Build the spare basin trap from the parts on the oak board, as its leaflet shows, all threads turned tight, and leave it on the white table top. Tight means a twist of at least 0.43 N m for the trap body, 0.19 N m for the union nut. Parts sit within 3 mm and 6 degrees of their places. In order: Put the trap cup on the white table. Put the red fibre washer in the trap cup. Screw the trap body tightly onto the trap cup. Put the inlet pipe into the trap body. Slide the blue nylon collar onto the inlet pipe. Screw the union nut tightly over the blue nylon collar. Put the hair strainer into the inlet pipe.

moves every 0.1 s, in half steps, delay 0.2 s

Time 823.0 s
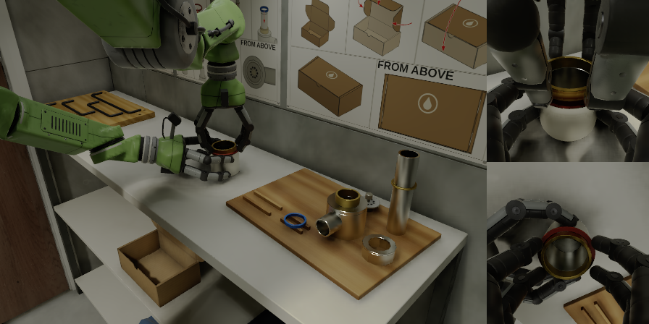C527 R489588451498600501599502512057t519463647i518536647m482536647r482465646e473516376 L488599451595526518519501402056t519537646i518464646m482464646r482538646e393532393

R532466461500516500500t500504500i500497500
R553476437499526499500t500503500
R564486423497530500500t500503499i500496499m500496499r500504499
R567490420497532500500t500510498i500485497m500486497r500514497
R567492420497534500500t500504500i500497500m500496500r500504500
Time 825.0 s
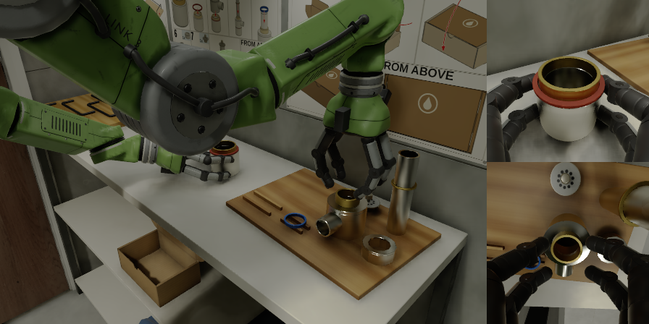C527 R543580390500600500572500431037t519474647i518526647m482526647r482474647e484527341 L488599451595526518518501402056t519537646i518464646m482464646r482538646e393532393

hold
hold
R497498500
hold
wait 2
R497500500
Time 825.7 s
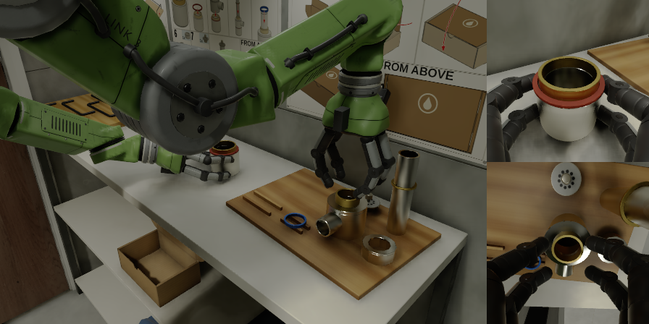C527 R542580391500600500572500431037t519474647i518526647m482526647r482474647e484527341 L488599451595526518518501402056t519537646i518464646m482464646r482538646e393532393

R497504500500502500500
R499512499
R499518499
R499520499
R499518499
R499512499
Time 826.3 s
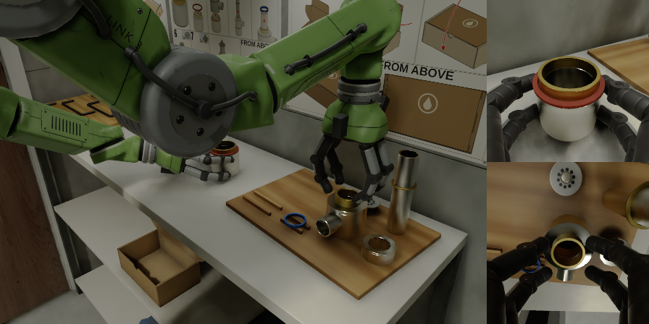C527 R542584391500600500572500430037t519474647i518526647m482526647r482474647e484528341 L488599451595526518518501402056t519537646i518464646m482464646r482538646e393532393

R499506499t500503500i500497500m500497500r500503500
R499502499t500505500i500495500m500494500r500505500
R499500499500502500500t500505500r500505500
Rt500505500i500495500m500494500r500505500
R497498500500500500500t500505500i500495500m500494500r500505500
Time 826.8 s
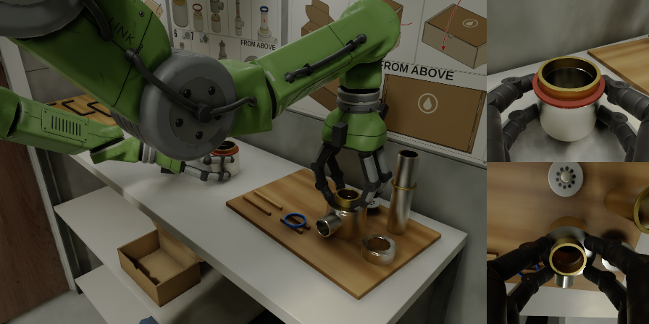C527 R542586391500600500571500430029t519478647i518523647m482522647r482478647e484528341 L488599451595526518518501402056t519537646i518464646m482464646r482538646e393532393

R496498499500498500500t500505500i500495500m500494500r500505500
Rt500499500i500499500m500499500r500505500
R499500499t500501499i500498499m500498499r500501499
Rt500513495i500481493m500481492r500517493
Rt500525489i500466483m500466482r500532483
Rt500524489
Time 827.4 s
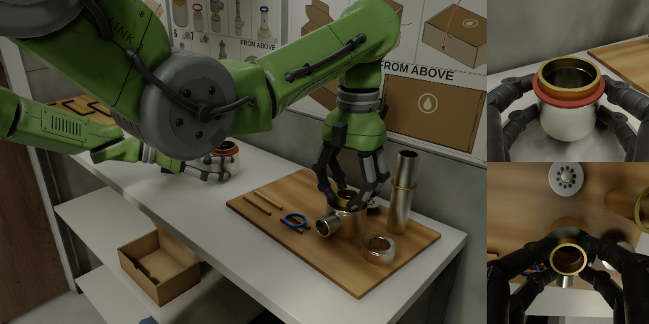C527 R542586391500600500572500430024t519481647i518520647m482519647r482482647e484528341 L488599451595526518518501402056t519537646i518464646m482464646r482538646e393532393

hold
R499494499
R497490500m500470484
R494484503
R487478513
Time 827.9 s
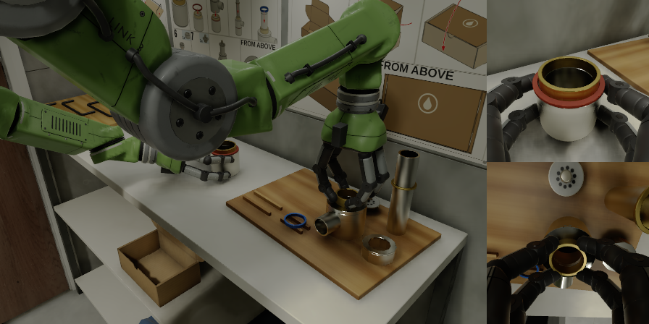C527 R542586391500600500572500430017t520484646i518517646m482515646r482485646e484528341 L488599451595526518518501402056t519537646i518464646m482464646r482538646e393532393

R468470536501498499500
R448466556500496500500t498523489i500467483m500468483r500532483
R437466567500496500500t498526486i500464479m500464479r500535479
R432468573500496500500t498529484i500460475m500461475r500539475
R430470577t498530483i500459474m500459474r500540474
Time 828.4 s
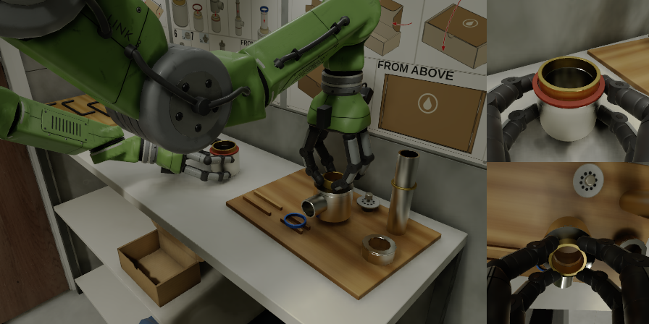C527 R534579400500600500573500432017t520484646i518517646m482515646r482485646e481526345 L488599451595526518518501402056t519537646i518464646m482464646r482538646e393532393

R432472576501496501500
R430474574501496501500
R430474575500496500500 Li501547480m501547481r501453481
R430476577500496500500
R430478577501496501500
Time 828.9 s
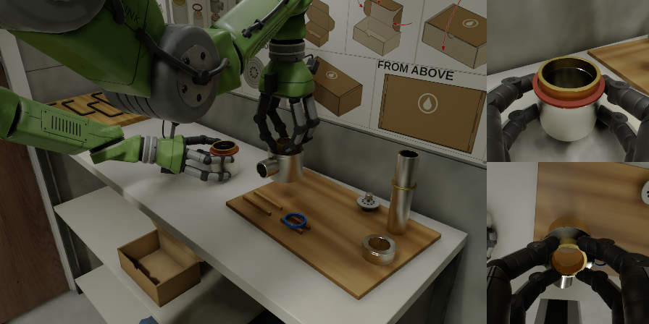C527 R515572421500600500575499434016t520485645i518517646m482515646r482485645e479523356 L488599451595526518519501402056t519537646i518464646m482464646r482538646e393532393

R432480576501496501500
R430484575501496501500
R433490572
R441498563503496500500
R460508544
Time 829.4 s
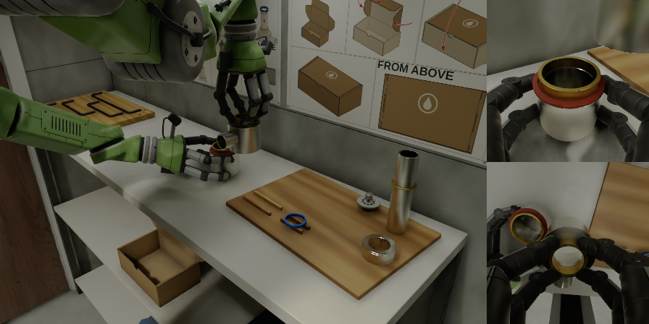C527 R496568443500600499578499437016t520485645i518517646m482515646r482485645e475516371 L488599451595526518519501402056t519537646i518464646m482464646r482538646e393532393

R478512523
R492508506
Ri501458474m501459474r501540474
hold
Ri501458474m501459474r501540474
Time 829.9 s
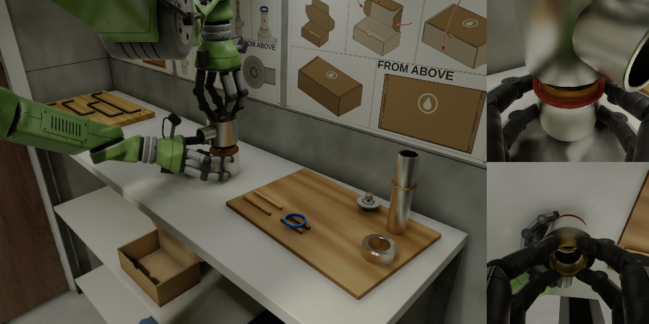C527 R488570452500600500579500438016t520485645i518517646m482515646r482485645e473514376 L488599451595526518519501402056t519537646i518464646m482464646r482538646e393532393

R501498499i501459474m501459474r501540474
Ri501459474m501459474r501540474
R500500497i501459474m501459474r501540474
R500504494i501459474m501459474r501540474
R500506494500494500500i501459474m501459474r501540474
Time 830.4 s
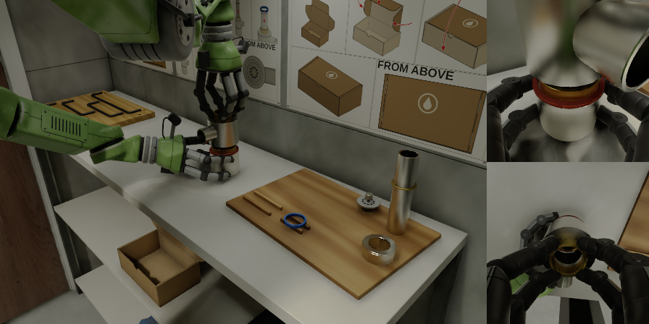C527 R489570452500600500579500438016t520485645i518517646m482515646r482485645e473514376 L488599451595526518519501402056t519537646i518464646m482464646r482538646e393532393

R500506497500482500500i501458474m501459474r501540474
R499502499500472500500i501458474m501459474r501540474
R499500499500468500500i501458474m501459474r501540474
R497500497500468500500i501459474m502459474r501540474
R499500496500470500500i502459474m502459474r502540474
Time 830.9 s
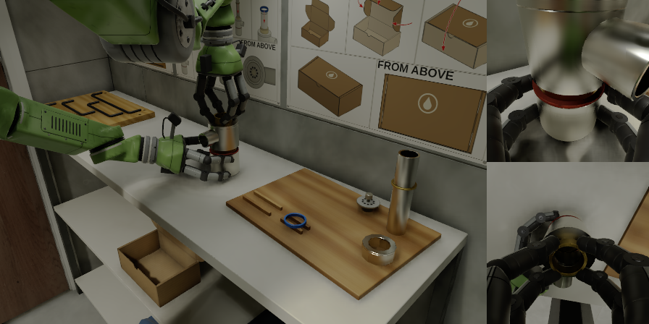C527 R489572451500600500587500451016t520485645i518517646m482515646r482485645e473514376 L488599451595526518519501402056t519537646i518464646m482464646r482538646e393532393

R501498496500470500500i502458474m502459474r502540474
R503496497500468500500i502458474m502459474r502540474
R501498499500468500500i502458474m502459474r502540474
R501498499500470500500i502459474m502459474r502540474
R500498500500470500500i502459473m502459474r502540474
